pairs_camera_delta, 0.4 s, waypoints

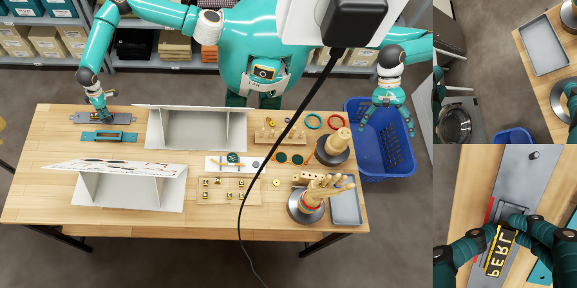R -463 -125 1347, 0 49 87, 33 82 -46, 15, tips 0 -17 145, 12 12 145, -12 18 147. L 547 -45 1033, 15 90 40, -83 -11 55, 126, tips 0 75 145, 12 -74 147, -12 -74 147. Base. Camera 2066, 1 -45 -89

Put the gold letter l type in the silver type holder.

R: position x=-1 y=-1 z=-2 rotation rx=-0.1 ry=+0.0 rz=+0.1 grip=+5 thumb thumb_x=+0 thumb_y=-3 thumb_z=+0 index index_x=+0 index_y=+3 index_z=+0 middle middle_x=+0 middle_y=+3 middle_z=+0 | L: position x=+0 y=-1 z=-1 rotation rx=-0.3 ry=-0.5 rz=+0.3 | base forward=+0 left=+0 turn_left=+0.0
